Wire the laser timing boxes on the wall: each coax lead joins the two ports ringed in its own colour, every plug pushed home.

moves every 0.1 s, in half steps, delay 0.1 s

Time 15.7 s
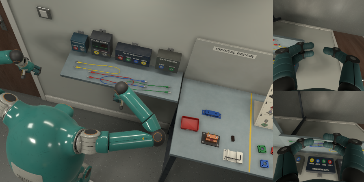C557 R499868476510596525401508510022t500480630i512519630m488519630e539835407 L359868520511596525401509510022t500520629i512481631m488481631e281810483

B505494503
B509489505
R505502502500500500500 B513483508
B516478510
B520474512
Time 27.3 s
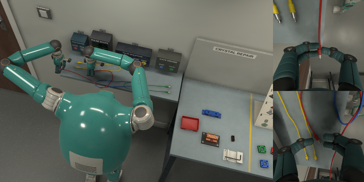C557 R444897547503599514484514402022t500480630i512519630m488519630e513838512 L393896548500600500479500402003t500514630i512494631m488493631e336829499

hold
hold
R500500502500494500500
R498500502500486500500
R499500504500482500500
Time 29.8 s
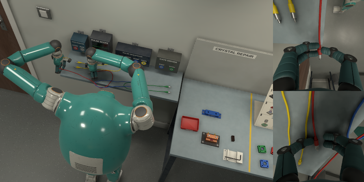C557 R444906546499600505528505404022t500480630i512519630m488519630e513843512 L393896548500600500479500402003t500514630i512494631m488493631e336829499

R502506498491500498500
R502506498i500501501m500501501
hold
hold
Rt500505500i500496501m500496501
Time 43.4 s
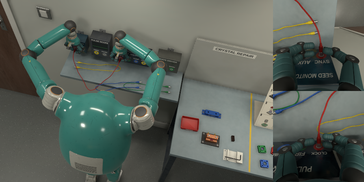C557 R487882557500600500402500519019t500482630i512517630m488517630e545832510 L414881574501600503405500531019t500519629i512483631m488482630e359835523

R527470445504516501500 L564476425498528498500e512484508
R531482442502518502500 L580486436498530500500e531478520
R540490446502518502500 L594494451496530501500e552488534
R550492455504520501500 L600500462496530499500e568500541
R558494463505522503500 L602504470496530499500e573490537
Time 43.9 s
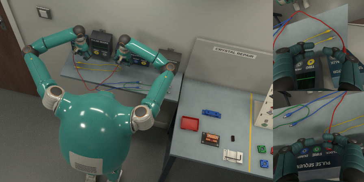C557 R495873544499600504406498533018t500482630i512517630m488517630e559829504 L433872556501600501416500554019t500518629i512483631m488482630e365830527

R561494471505522503500 L603502474498530498500e581486534
R564496476504522501500 L605500475498530498500e586494531
R567500477504524501500 L605504473498530498500
R567500479506524501500 L603504474498530498500
R565498480507522503500 L603504474498530498500
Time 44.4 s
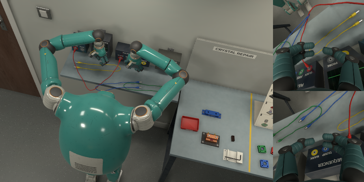C557 R511872536499599510415494552018t500482630i512517630m488517630e575829492 L461873548502600498434502575019t500518629i512483631m488482630e388829536

R565498480507522503500 L605502473498530498500
R567498479504522501500 L605502473500528498500
R565498480504522501500 L605504473500528498500
R565498480506522501500e540486436 L603504474497530497500
R565498480506522501500e537484435 L602512478497532497500
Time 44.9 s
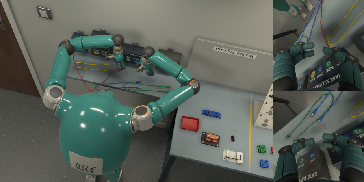C557 R529872531500599516428489568018t500482630i512517630m488517630e589828477 L490874541501600496457504590019t500518629i512483631m488482630e415830538

R565498480507522503500e534484431 L600526481500532498500
R565500480505522503500 L590550489500530498500
R567496479506522501500 L577566498500528498500
R565498480506522501500 L556574502500522498500
R565498480506522501500 L537572502500516498500
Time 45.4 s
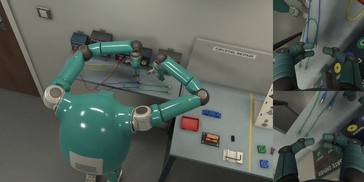C557 R547871525502598522444483581018t500482630i512517630m488517630e597824459 L515884537501600494485506599019t500518629i512483631m488482630e440834531

R565498480505524503500 L521558502500508498500
R563498480505522503500 L508542498e507516494
R557498482506520501500 L502524500e500506500
R546498486504516501500
R525500493502508500500 L500502500500500500500
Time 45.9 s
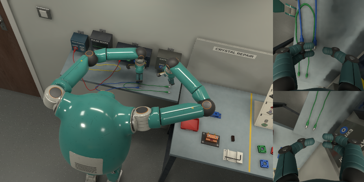C557 R563871521505596526460478589018t500482630i512517630m488517630e601818441 L520897537501600493492507599019t500518629i512483631m488482630e445840528

R510498498 L500498500
R500500500500500500500
hold
Lt500502500i500498500m500499500
L494502491500502500500
L490504484500504500500
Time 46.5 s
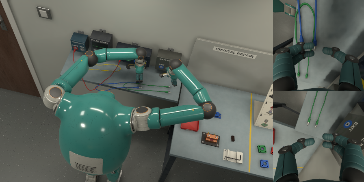C557 R568870519506596527465477591018t500482630i512517630m488517630e601817438 L520897537501600493492507599019t500519629i512482631m488482630e445840528

L491516488m500499500
L497526495
L500528500
L500524502
L500516508
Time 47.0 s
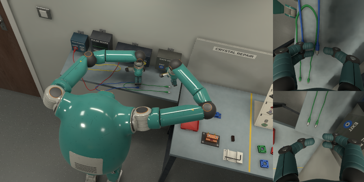C557 R568871519506596527465477591018t500482630i512517630m488517630e601817438 L519902534501600493494507600022t500520629i512481631m488481630e443843528

L499508513
L499504516502500500500
L500502518
L499504516504500501500
L499506513506500501500
